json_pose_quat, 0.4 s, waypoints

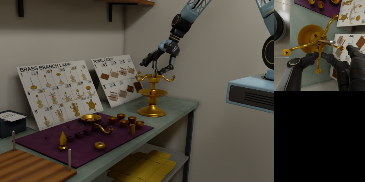R 708 -50 231, 25 29 -92, 91 27 33, 3, tips 0 -13 175, 30 95 177, 0 13 177, -30 94 176. Camera -275 1194 476, 66 -72 -23, -73 -68 5
{"arm": {"position": [0.708, -0.050, 0.231], "rotation": [0.017, 0.575, 0.795, 0.193], "gripper": 0.003, "thumb": [0.000, -0.013, 0.175], "index": [0.030, 0.095, 0.177], "middle": [0.000, 0.013, 0.177], "ring": [-0.030, 0.094, 0.176]}}

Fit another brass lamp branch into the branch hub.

{"arm": {"position": [0.711, -0.041, 0.229], "rotation": [0.032, 0.570, 0.816, 0.091], "gripper": 0.000, "thumb": [0.000, 0.006, 0.165], "index": [0.030, 0.095, 0.176], "middle": [0.000, -0.018, 0.161]}}
